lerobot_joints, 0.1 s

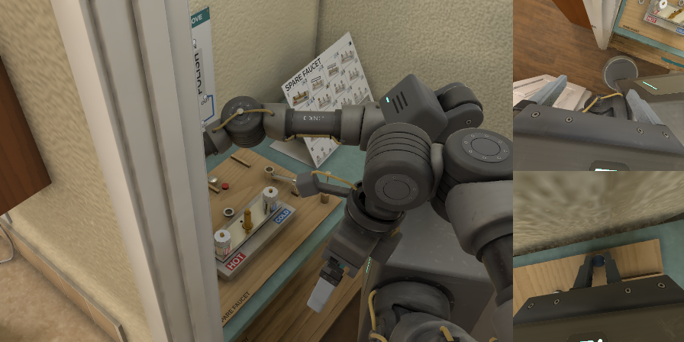R joints 87 3 -116 51 -45 18 84, 692 -40 46, 17 33 -93, 89 -45 0, 21. L joints 14 143 67 131 -70 78 160, 196 244 553, 21 2 -98, -36 -93 -10, 110. Torso joints 754. Base. Camera 217 658 1129, 16 -70 -69, -98 -21 0
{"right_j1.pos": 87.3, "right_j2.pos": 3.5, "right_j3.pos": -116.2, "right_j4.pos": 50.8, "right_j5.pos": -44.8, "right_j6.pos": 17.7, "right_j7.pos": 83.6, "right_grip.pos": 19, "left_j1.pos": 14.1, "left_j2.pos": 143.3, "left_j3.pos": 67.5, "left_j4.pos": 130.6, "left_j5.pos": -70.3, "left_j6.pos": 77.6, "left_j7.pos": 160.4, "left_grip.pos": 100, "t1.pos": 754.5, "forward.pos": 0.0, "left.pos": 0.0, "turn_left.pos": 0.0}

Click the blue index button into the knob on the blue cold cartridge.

{"right_j1.pos": 91.6, "right_j2.pos": 10.2, "right_j3.pos": -112.9, "right_j4.pos": 64.1, "right_j5.pos": -47.7, "right_j6.pos": 13.3, "right_j7.pos": 86.8, "right_grip.pos": 12, "left_j1.pos": 14.1, "left_j2.pos": 143.4, "left_j3.pos": 67.6, "left_j4.pos": 130.6, "left_j5.pos": -70.2, "left_j6.pos": 77.7, "left_j7.pos": 160.6, "left_grip.pos": 100, "t1.pos": 754.6, "forward.pos": 0.0, "left.pos": 0.0, "turn_left.pos": 0.0}
